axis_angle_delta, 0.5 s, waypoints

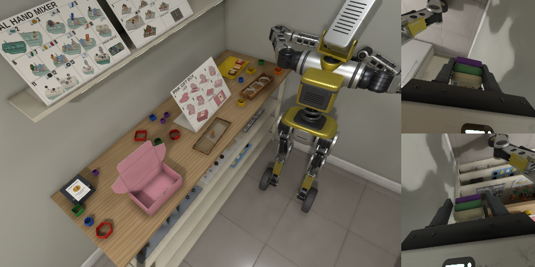R 350 -29 131, 0 41 -91, -100 0 0, 72. L 351 18 133, 0 -40 -92, 100 1 0, 56. Base. Camera -1156 -149 1133, 50 44 -74, 57 -81 -10

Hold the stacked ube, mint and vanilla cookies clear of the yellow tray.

right position: -0.1 1.1 0.1; rotation: 0.56 -0.55 -0.62 0.1; gripper: 6.6
left position: 0.0 0.0 0.1; rotation: -0.45 -0.55 -0.70 0.6; gripper: 5.0
base: 0.0 0.0 0.0
